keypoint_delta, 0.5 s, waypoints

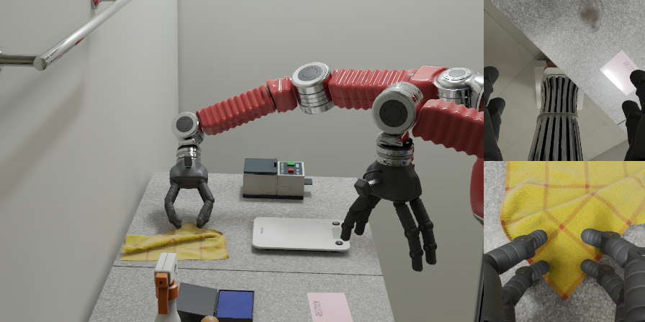R -112 760 1754, 5 74 -67, -100 0 -8, 33, tips 18 -24 146, 18 25 146, -18 25 146, -18 -25 146. L 251 567 1220, 0 100 0, -68 0 74, 126, tips 18 74 147, 18 -74 147, -18 -74 147, -18 74 147. Camera 1656, 1 33 94, 100 -2 0

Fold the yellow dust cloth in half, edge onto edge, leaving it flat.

R500503497482501498519501501t500509500i500490500m500493500r500505500 L499500500
